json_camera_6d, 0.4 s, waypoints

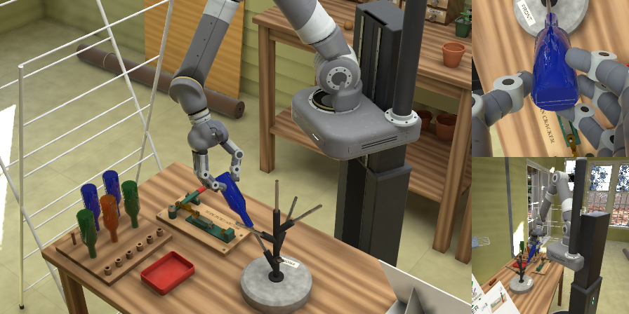R -30 61 1854, 36 90 23, -86 42 -29, 40, tips 0 -28 176, 30 23 176, 0 35 178, -30 16 174. Base. Camera 1388, -3 -82 -58
{"arm": {"position": [-0.030, 0.061, 1.854], "rotation": [0.361, 0.092, -0.928, -0.859, 0.421, -0.292], "gripper": 0.040, "thumb": [0.000, -0.028, 0.176], "index": [0.030, 0.023, 0.176], "middle": [0.000, 0.035, 0.178], "ring": [-0.030, 0.016, 0.174]}, "base": [0.000, 0.000, 0.000]}

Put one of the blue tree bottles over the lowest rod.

{"arm": {"position": [-0.010, 0.098, 1.853], "rotation": [0.354, 0.074, -0.932, -0.856, 0.427, -0.291], "gripper": 0.025, "thumb": [0.000, -0.004, 0.167], "index": [0.030, 0.011, 0.172], "middle": [0.000, 0.005, 0.169], "ring": [-0.030, 0.014, 0.174]}, "base": [0.000, 0.000, 0.000]}
